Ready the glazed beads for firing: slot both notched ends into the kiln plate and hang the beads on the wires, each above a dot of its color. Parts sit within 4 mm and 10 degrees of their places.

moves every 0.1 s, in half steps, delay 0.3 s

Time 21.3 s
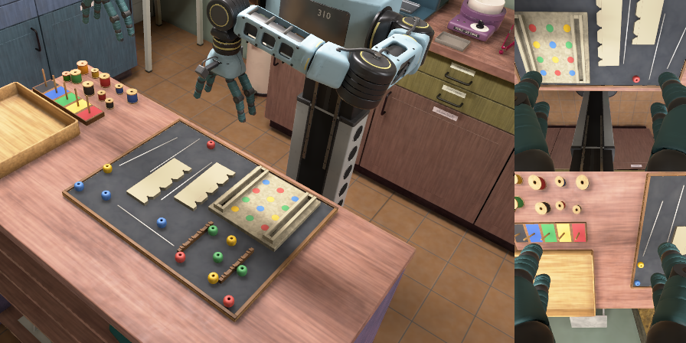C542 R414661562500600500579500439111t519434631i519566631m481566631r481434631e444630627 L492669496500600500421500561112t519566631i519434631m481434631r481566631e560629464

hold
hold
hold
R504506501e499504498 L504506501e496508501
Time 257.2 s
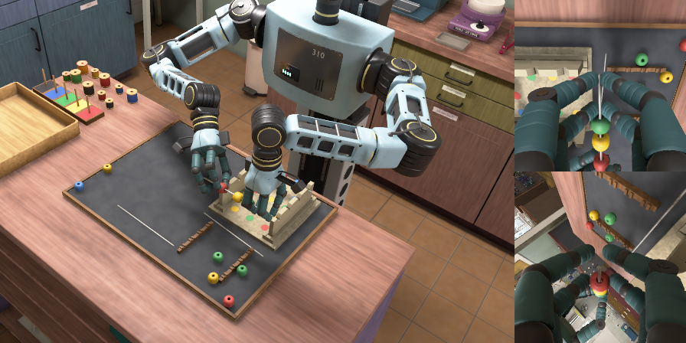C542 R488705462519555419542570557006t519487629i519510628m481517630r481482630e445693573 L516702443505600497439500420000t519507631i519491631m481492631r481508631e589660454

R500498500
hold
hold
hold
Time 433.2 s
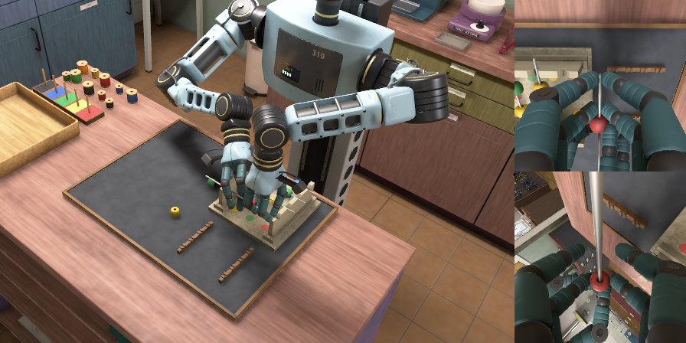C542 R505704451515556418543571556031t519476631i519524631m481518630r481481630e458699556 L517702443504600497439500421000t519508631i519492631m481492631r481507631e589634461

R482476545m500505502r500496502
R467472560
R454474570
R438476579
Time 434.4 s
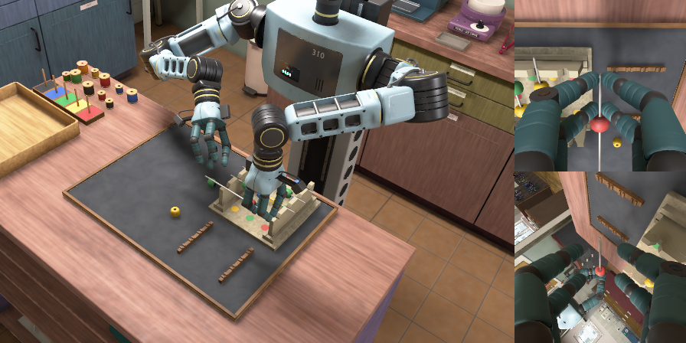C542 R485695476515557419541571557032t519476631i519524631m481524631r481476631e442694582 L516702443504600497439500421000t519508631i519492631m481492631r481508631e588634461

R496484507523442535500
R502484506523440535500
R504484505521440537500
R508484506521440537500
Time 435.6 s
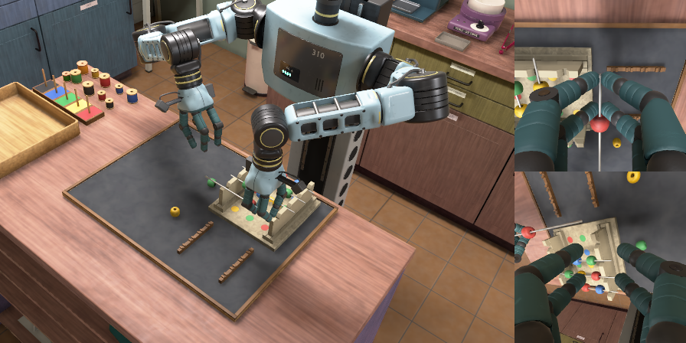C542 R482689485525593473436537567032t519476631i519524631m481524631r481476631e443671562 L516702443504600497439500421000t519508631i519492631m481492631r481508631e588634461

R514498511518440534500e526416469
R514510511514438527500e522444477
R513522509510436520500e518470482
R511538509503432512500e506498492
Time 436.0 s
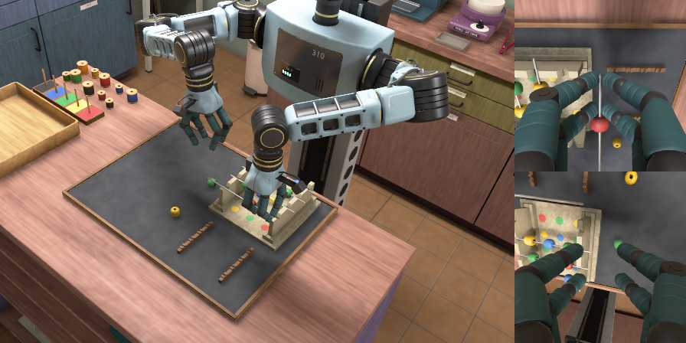C542 R484689486511599492411514543032t519476631i519524631m481524631r481476631e447658555 L516702443504600497439500421000t519508631i519492631m481492631r481508631e588633461

R509550510500430506500e498520499
R509556510496428501500
R509558510496426499500
R510558512497426497500
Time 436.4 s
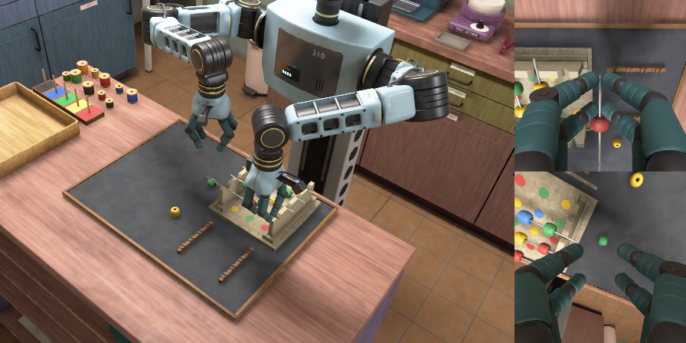C542 R485692487501600499401502512032t519476631i519524631m481524631r481476631e449654553 L517702443504600497439500421000t519508631i519492631m481492631r481508631e588634461

R510558512497426497500
R510560514497428497500
R508560514495428497500
R507560517496426499500
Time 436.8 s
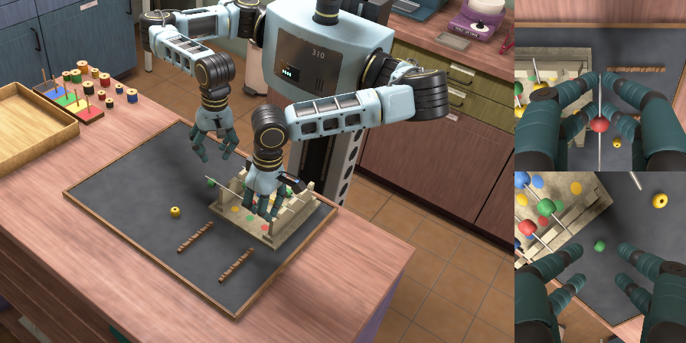C542 R487701488502600498405501470032t519476631i519524631m481524631r481476631e447659554 L516702443504600497439500421000t519508631i519492631m481492631r481508631e588633461

R505558517496428499500
R505554517498432499500
R505548515498438499500
R503538512498450499500
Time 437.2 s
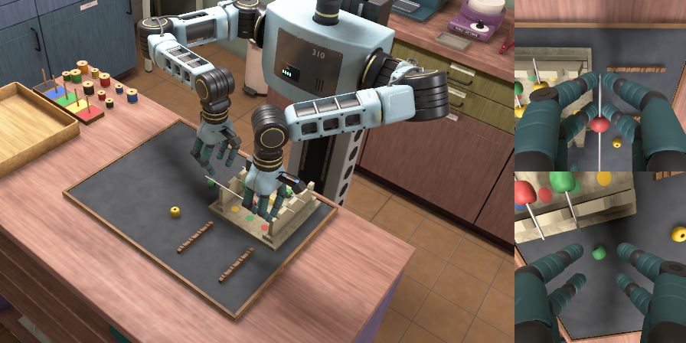C542 R488712490504600497426501433032t519476631i519524631m481524631r481476631e446665556 L517702443504600497439500421000t519508631i519492631m481492631r481508631e588633461

R503528510498464499500
R502516506
R501506504500492500500
hold
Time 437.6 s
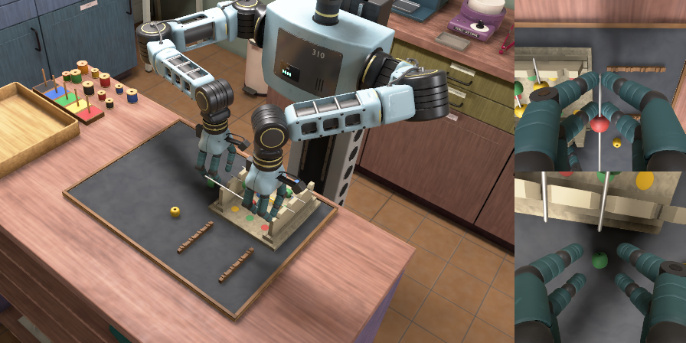C542 R489721493506600497458500409032t519476631i519524631m481524631r481476631e444670559 L516702443504600497439500421000t519508631i519492631m481492631r481508631e588633461

hold
hold
R501492502
R501484502500502500500
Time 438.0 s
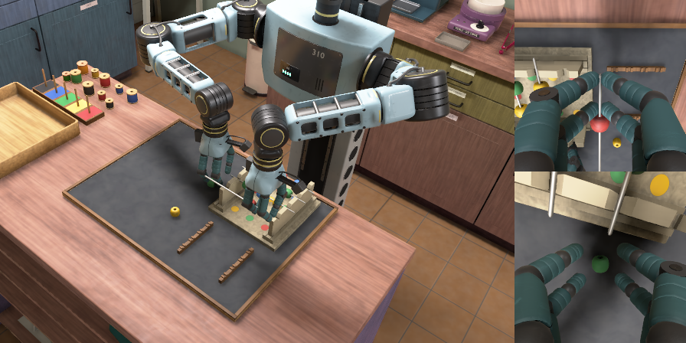C542 R489723493506600498464500407032t519476631i519524631m481524631r481476631e444670559 L516702443504600497439500421000t519508631i519492631m481492631r481508631e588633461

R501478502500508500500
R501474502500516500500
R501474502500528500500
R500476500502540499500
R500482500502552501500
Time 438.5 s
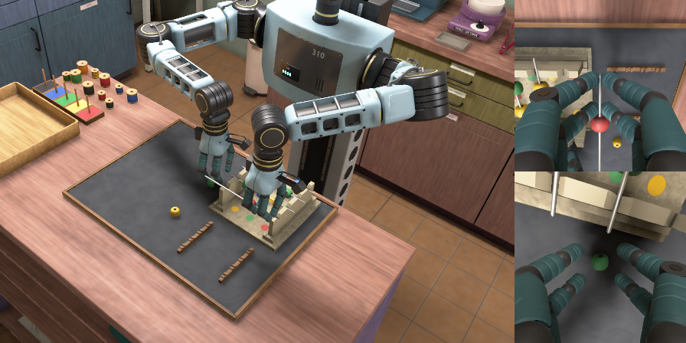C542 R489721493506600498462500407032t519476631i519524631m481524631r481476631e444669559 L516702443504600497439500421000t519508631i519492631m481492631r481508631e588633461

R498488499502562501500
R498494499502568501500
R496498501502572501500
R496500501502572501500
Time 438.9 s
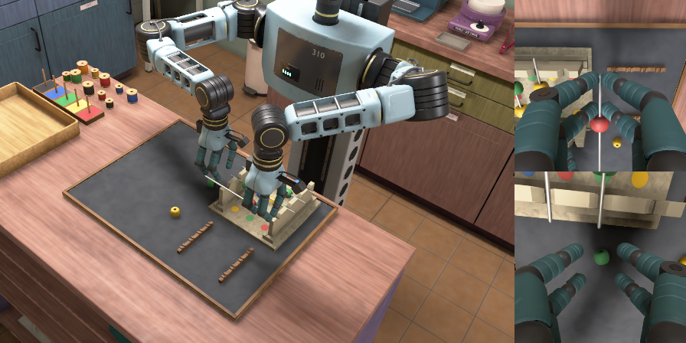C542 R489717493505600497441501420032t519476631i519524631m481524631r481476631e444668558 L516702443504600497439500421000t519508631i519492631m481492631r481508631e588633461

R495500504502572501500
R495500504504572501500
R493498506504572501500
R493498506505574503500
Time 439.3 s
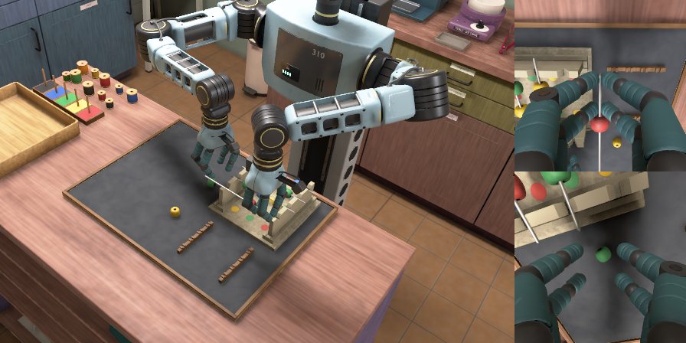C542 R488716493503600497413501450032t519476631i519524631m481524631r481476631e445667558 L516702443504600497439500421000t519508631i519492631m481492631r481508631e588633461

R494498508503572503500
R494500508503572503500
R492500509502572501500
R492502507501572502500e499496502
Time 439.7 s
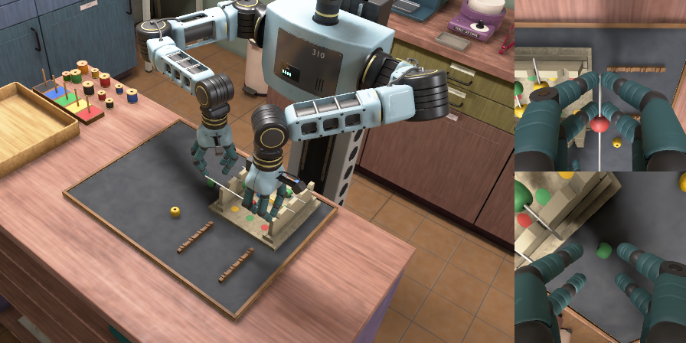C542 R487716493502600498401502485032t519476631i519524631m481524631r481476631e445667558 L516702443504600497439500421000t519508631i519492631m481492631r481508631e588633461

R492504507501574502500e499496502
R491506505501572502500
R491508505499572502500
R488508503499572504500
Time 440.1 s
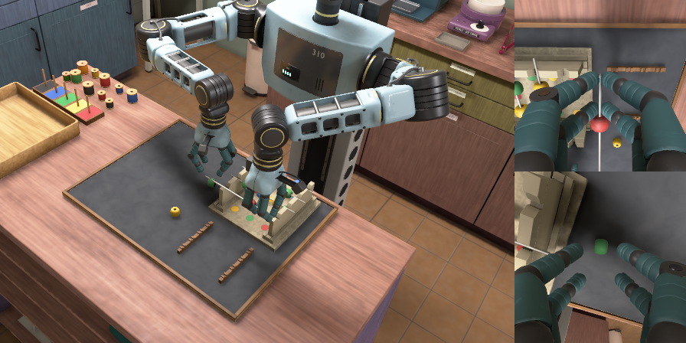C542 R485716494500600499405500532032t519476631i519524631m481524631r481476631e444667559 L516702443504600497439500421000t519508631i519492631m481492631r481508631e588633461

R491508505499572504500
R491508505499572504500
R493508504499572502500
R493508504499574502500
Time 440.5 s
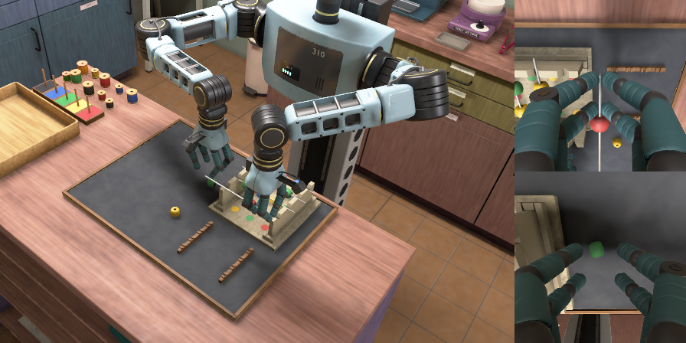C542 R483718494498600500427499568032t519476631i519524631m481524631r481476631e444667559 L516702443504600497439500421000t519508631i519492631m481492631r481508631e588633461

R495510506499574504500
R497510505499572504500
R498510507499572504500
R500508506497570503500
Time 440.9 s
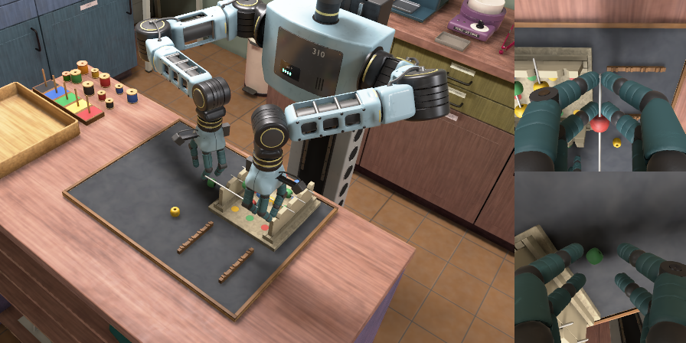C542 R482719495497600500457499590032t519476631i519524631m481524631r481476631e444668560 L516702443504600497439500421000t519508631i519492631m481492631r481508631e588633461

R500508506497568503500
R500506506499562502500
R501506504499552502500
R501504504501540502500
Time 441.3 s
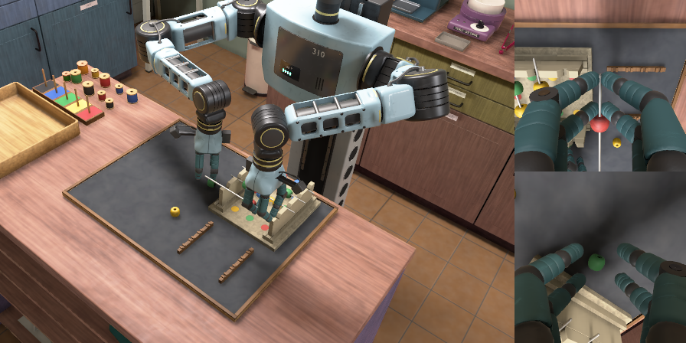C542 R482721496495600501503499600032t519476631i519524631m481524631r481476631e444669560 L516702443504600497439500421000t519508631i519492631m481492631r481508631e588633461

R503504503501528502500
R501502504501516502500
hold
hold
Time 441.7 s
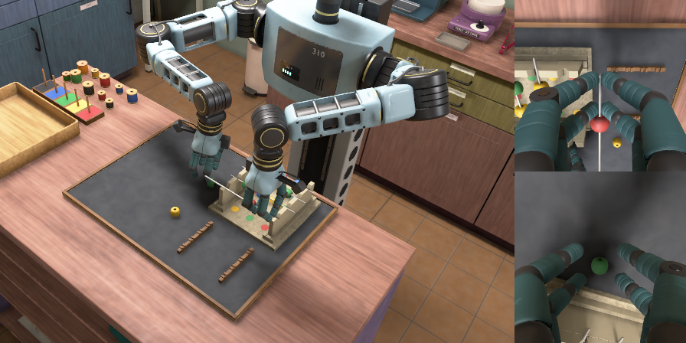C542 R481722496494600502530500595032t519476631i519524631m481524631r481476631e444670560 L516702443504600497439500421000t519508631i519492631m481492631r481508631e588633461

hold
R501504502
R501510502
R501520502
R499526502
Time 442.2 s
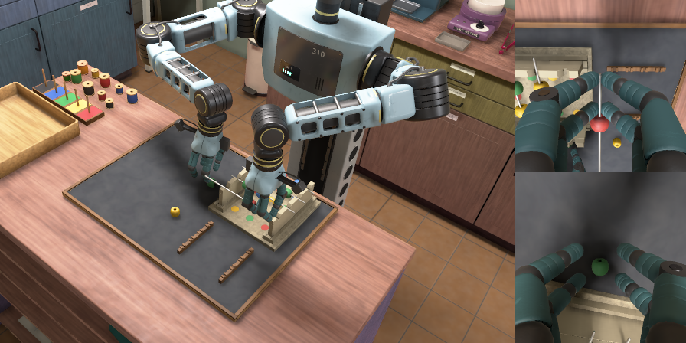C542 R481723496493600503537500593032t519476631i519524631m481524631r481476631e444670559 L516702443504600497439500421000t519508631i519492631m481492631r481508631e588633461

R499530502 Lt500495497m500506497
R499528502
R499522502
R501514502
